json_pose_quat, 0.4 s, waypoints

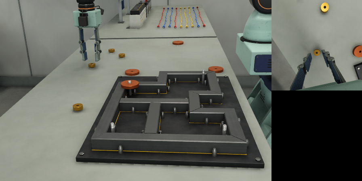R 679 -84 902, 1 0 -100, -98 18 0, 45. Base. Camera 328 1170 1251, 13 -92 -37, -99 -12 -5
{"arm": {"position": [0.679, -0.084, 0.902], "rotation": [0.003, -0.640, 0.769, 0.000], "gripper": 0.045}, "base": [0.000, 0.000, 0.000]}

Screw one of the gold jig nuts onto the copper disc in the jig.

{"arm": {"position": [0.679, -0.083, 0.875], "rotation": [0.004, -0.640, 0.769, -0.001]}}
